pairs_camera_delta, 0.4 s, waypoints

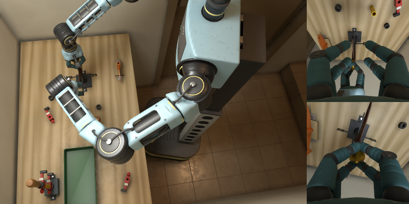R -355 -182 1220, -7 35 93, -89 39 -22, 0, tips 20 -1 129, 19 8 132, -19 3 130, -19 -7 132. L -344 -48 1111, -12 1 99, -99 11 -12, 24, tips 19 20 131, 19 -20 131, -19 -20 131, -19 20 131. Base. Camera 1300, 8 -35 -93

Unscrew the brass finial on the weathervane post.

R: position x=+2 y=+0 z=-1 rotation rx=-0.2 ry=+1.0 rz=+2.3 grip=+12 thumb thumb_x=-1 thumb_y=-16 thumb_z=+2 index index_x=+0 index_y=+8 index_z=-1 middle middle_x=+0 middle_y=+14 middle_z=+1 ring ring_x=+0 ring_y=-9 ring_z=-1 | L: position x=+0 y=+0 z=+0 grip=-1 thumb thumb_x=+0 thumb_y=+0 thumb_z=+1 index index_x=+0 index_y=+0 index_z=+0 middle middle_x=+0 middle_y=+0 middle_z=+0 ring ring_x=+0 ring_y=+0 ring_z=+0 | base forward=+0 left=+0 turn_left=+0.0
